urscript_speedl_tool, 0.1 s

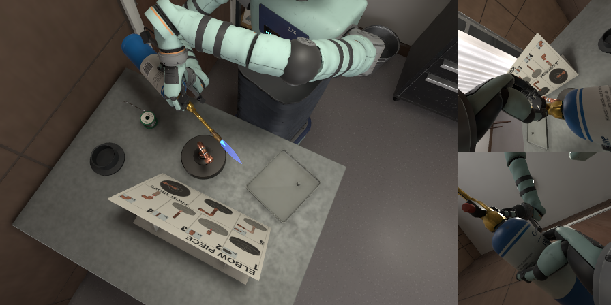R -198 699 458, -63 -39 -67, 27 -92 29, 64, tips 13 3 104, 18 82 106, 5 77 106. L -128 656 371, 19 98 6, 15 -9 98, 22, tips 13 -20 104, 18 -55 105, 4 -55 105. Base. Camera 979, -1 95 32, 100 1 0

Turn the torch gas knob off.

speedl(in_tool([0.000, 0.000, 0.000, 0.00, 0.00, 0.00]), a=5) # right
rq_move(99) # right
set_thumb([0.000, 0.000, 0.000]) # right
set_index([0.000, 0.000, 0.000]) # right
set_middle([0.000, 0.000, 0.000]) # right
speedl(in_tool([0.000, 0.000, 0.000, 0.00, 0.00, 0.00]), a=5) # left
rq_move(231) # left
set_thumb([-0.004, 0.027, 0.006]) # left
set_index([0.006, -0.022, 0.006]) # left
set_middle([-0.001, -0.011, 0.001]) # left
set_base([0.000, 0.000, 0.00])
